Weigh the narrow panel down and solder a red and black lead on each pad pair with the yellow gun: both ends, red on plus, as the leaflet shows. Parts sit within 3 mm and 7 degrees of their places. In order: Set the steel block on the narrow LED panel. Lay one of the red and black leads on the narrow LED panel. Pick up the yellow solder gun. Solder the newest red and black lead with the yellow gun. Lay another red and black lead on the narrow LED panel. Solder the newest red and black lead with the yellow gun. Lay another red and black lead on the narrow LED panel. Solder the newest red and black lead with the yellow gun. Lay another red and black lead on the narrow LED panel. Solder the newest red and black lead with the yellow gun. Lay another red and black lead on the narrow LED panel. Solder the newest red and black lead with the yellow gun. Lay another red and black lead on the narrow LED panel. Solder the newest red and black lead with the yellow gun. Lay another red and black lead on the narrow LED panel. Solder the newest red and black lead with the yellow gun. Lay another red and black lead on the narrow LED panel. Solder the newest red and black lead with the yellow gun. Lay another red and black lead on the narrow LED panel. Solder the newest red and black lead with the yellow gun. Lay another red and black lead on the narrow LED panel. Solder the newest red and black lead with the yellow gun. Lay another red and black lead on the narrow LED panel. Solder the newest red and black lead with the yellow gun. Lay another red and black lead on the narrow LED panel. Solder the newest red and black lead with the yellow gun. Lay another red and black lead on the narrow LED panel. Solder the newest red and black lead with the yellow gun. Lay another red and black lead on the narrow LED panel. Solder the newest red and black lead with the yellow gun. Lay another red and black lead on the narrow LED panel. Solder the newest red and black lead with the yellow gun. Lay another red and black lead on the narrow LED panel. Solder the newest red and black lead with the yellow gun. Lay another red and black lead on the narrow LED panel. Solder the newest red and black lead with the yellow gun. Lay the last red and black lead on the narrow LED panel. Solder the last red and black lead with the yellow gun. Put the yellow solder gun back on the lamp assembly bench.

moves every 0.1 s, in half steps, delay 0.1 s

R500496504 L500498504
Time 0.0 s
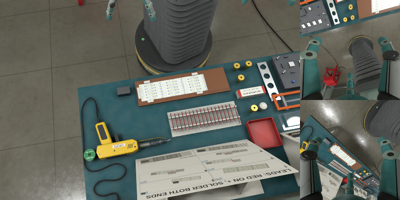C567 R478664403500600500589500546142t500418647i571541647m429541647e426592449 L585655410500600500411500454142t500582647i571459647m429459647e620606471

B502497498
B507490493
B514480486
R496504493 B521470479
B527462474
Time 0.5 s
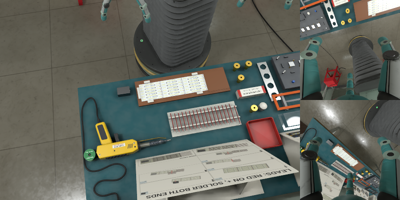C567 R470663398500600500591500542142t500418647i571541647m429541647e419592445 L577654401500600500409499458142t500582647i571459647m429459647e613606459

B531455469
B534449465
L498494505 B536446463
B536446463
B536447464
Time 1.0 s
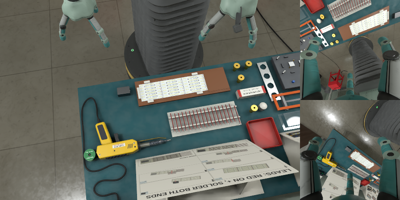C567 R436664377500600500595500531142t500418647i571541647m429541647e393592432 L543655366500600500405500469142t500582647i571459647m429459647e588605421

B534450465
B530455469
B526462474
B521470480
B514480486
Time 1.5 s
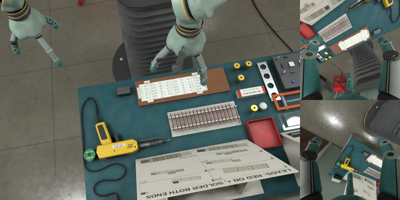C567 R407665364501600500598499520142t500418647i571541647m429541647e370592424 L512655342501600500402501480142t500582647i571459647m429459647e563605392

B507490493
hold
hold
R502496503
hold
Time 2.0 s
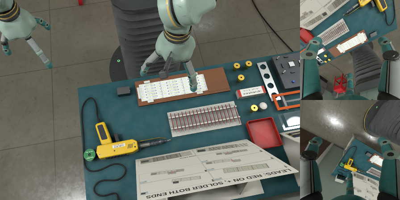C567 R405663364500600500598500519142t500418647i571541647m429541647e367592423 L510654341500600500402500481142t500582647i571459647m429459647e560605389

hold
hold
hold
hold
hold
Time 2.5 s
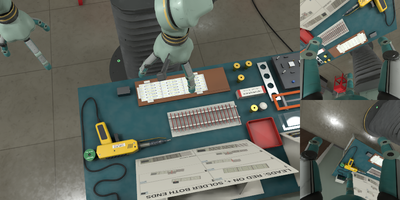C567 R404664363500600500598500519142t500418647i571541647m429541647e367592423 L508655340500600500402500481142t500582647i571459647m429459647e559606388

hold
hold
hold
hold
hold
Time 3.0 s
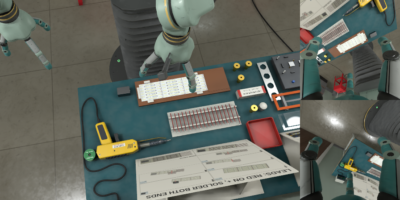C567 R404664363500600500598500519142t500418647i571541647m429541647e367592423 L509655340500600500402500481142t500582647i571459647m429459647e559606388

hold
hold
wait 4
Rt500502500i499499500m501499500 L511500503t500498500i498501500m502501500
Rt500510500i492495500m508495500 L520504503t500490500i491505500m509505500
Rt500512500i490494500m510494500 L538510502t500488500i490506500m510506500
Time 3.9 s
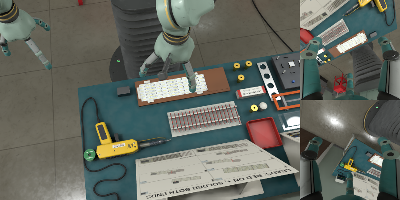C567 R404664363500600500598500519142t500420647i570540647m430540647e367592423 L509655340500600500402500481142t500581647i570460647m430460647e561606389

Rt500510500i491495500m509495500 L556516501t500489500i490506500m510506500
Rt500507499i491495499m509495499 L578524500t500493500i491505500m509505500
Rt500506500i491495500m509495500 L596532500t500494500i490506500m510506500
Rt500505500i491495500m509495500 L614540499t500495500i490506500m510506500
Rt500506500i490494500m510494500 L626546497t500494500i490505500m510505500
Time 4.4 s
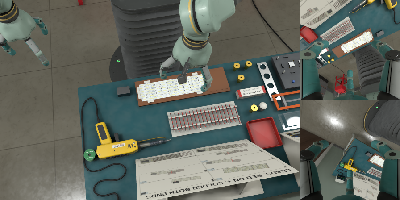C567 R404664363500600500598500519111t500435647i554531647m446531647e367592423 L525660339500600500402500481109t500565647i553469647m447469647e575610391

Rt500507500i490494500m510494500 L632556498t500493500i490506500m510506500
Rt500508500i490494500m510494500 L632566498t500492500i490506500m510506500
Rt500508500i490494500m510494500 L623578498t500492500i490506497m510506497
Rt500508500i490494500m510494500 L615586498t500491499i490506492m510506492
Rt500508500i489494500m511494500 L604600497t500491500i490506489m510506489
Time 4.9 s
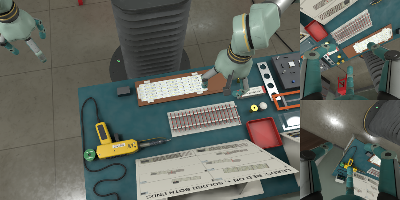C567 R404664363500600500598500519081t500446647i540523647m460523647e367592423 L553675338500600500402500481078t500554647i538478645m462478645e594619397

Rt500508500i495498500m505498500 L593610499t500491499i490506489m510506489
Rt500511500i495497500m505497500 L576620501t500488493i490506493m510506493
Rt500512500 L563626502t500488489i490505496m510505496
Rt500501500i496498499m504498499 L547622502t500488488i492505499m508505499
Rt500504499i492495498m508495498 L532612500t500489492i489506499m511506499
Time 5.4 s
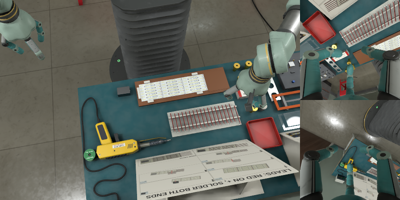C567 R404664363500600500598500519057t500461647i531518647m469518647e367592423 L572702337500600501402500481043t500536638i522487633m478487633e603636400

Rt500502500i499499500m501499500 L523592501t500492496i494504500m506504500
Rt500507499i496498499m504498499 L517572502t500494499i495503500m505503500
Rt500503500i504502501m496502501 L511548503t500495500i497502500m503502500
L506530503t500495500
L504514503t500493500
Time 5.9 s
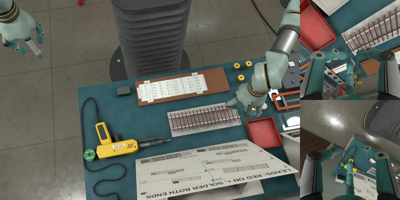C567 R404664363500600500598500519050t500465646i528516646m472516646e367592423 L576720337500600500402500481021t500524633i514492633m486492633e603645400

L503504501500502500500t500494500
L501498502t500495500
Lt500500499i499500500m501500500
Lt500498499i496502498m504502498
Lt500497500i499500500m501500500
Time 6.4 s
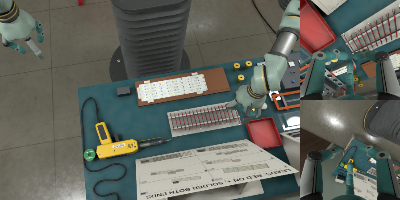C567 R404664363500600500598500519054t500465646i530517647m470517647e367592423 L577722337500600501402500482015t500518632i513493633m487493633e603646400

Lt500498500i498501499m502501499
R502496503 Lt500498501i502499501m498499501
R503494505 L502496503
hold
hold
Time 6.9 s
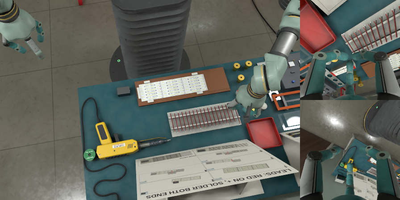C567 R404664364500600500598500519054t500465646i530517647m470517647e367592423 L577722337500600500402500482013t500514633i512493632m488493632e603646400

R500496504 L500496504
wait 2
L501498502
R497500504
R490504506499502498500
R480510509500504496500
R470516512499506494500
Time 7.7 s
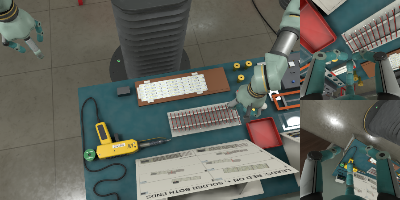C567 R403665364501600500598499518054t500465646i530517647m470517647e365594424 L577721337500600501402500482013t500514633i513493633m488493633e604646400

R463526516501506493500e465546515
R461536520502506492500e457560517
R462546521503506489500e454572516
R466556521502506487500e454582516
R475568521503502485500e456594511
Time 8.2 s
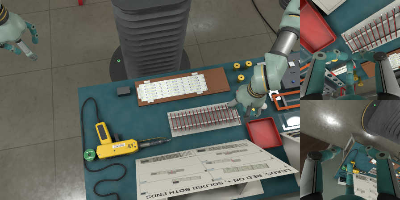C567 R394674368510600501599490513054t500465646i530517647m470517647e355608430 L577721337500600500402500482013t500514633i513493633m487493633e604646400

R486578519505498484500e459608504
R502588517506494483500e467616491
R522594511506490483500e476628477
R542596506506486483500e485634465
R564594501507480484500
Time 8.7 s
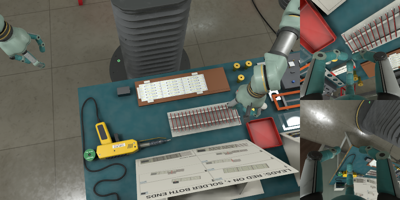C567 R396694370524597506595476517054t500465646i530517647m470517647e348634429 L577721337500600500402500482013t500514633i513493633m487493633e603646400

R584590495506472485500
R602582489502466487500e529630420
R615570484500462491500e544608407
R626554480497458495500e560590394
R633542481495456498500e572578387
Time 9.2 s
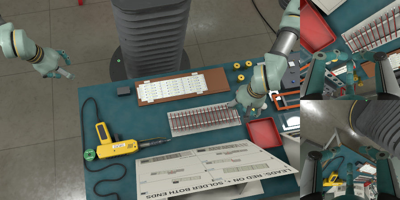C567 R419712367529594516585467540054t500465646i530517647m470517647e355661411 L577721337500600501402500482013t500514633i513493633m487493633e604646400

R633530484491454500500e582562388
R628518484489452504500e589542389
R622508485486452508500e595522390
R614498487483454510500e596502397
R603492489482456512500e595490407
